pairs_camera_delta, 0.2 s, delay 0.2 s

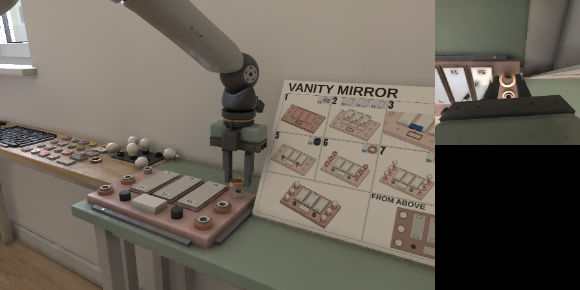R 44 72 690, 1 95 30, 89 13 -44, 35. Base. Camera 1061, -1 -95 -30

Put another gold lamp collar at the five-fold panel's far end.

position x=+2 y=+6 z=+1 rotation rx=-0.1 ry=+0.1 rz=-0.2 grip=-34 | base forward=+0 left=+0 turn_left=+0.0
